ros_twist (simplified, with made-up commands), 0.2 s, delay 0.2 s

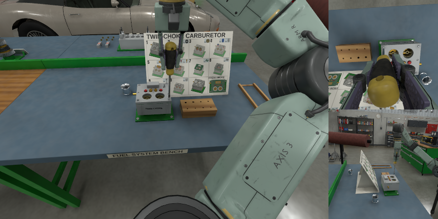R 653 91 1126, 0 0 -100, -23 97 0, 30. Base. Head 13 45. Camera 236 18 1334, 69 15 -70, 22 -98 0

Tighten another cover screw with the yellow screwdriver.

twist: {linear: {x: -0.001, y: 0.003, z: 0.002}, angular: {x: 0.00, y: 0.00, z: 1.98}}
gripper: {position: 0.022}
cmd_vel: {linear: {x: 0.000, y: 0.000}, angular: {z: 0.00}}
head: {pan: 0.00, tilt: 0.00}
